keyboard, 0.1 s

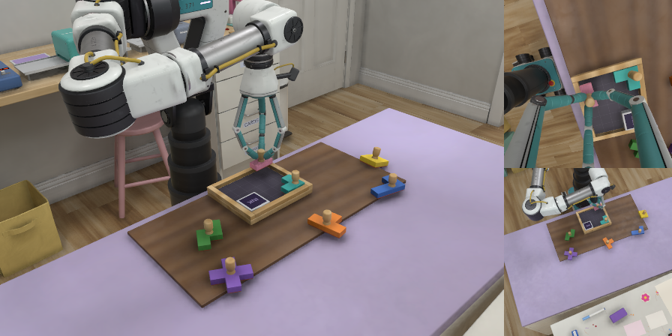R 1 514 941, 0 100 0, -11 0 -99, 11, tips 0 -9 199, 12 7 199, -11 7 199. Camera 590, -2 51 86, 100 4 0

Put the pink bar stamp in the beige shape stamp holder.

> x11
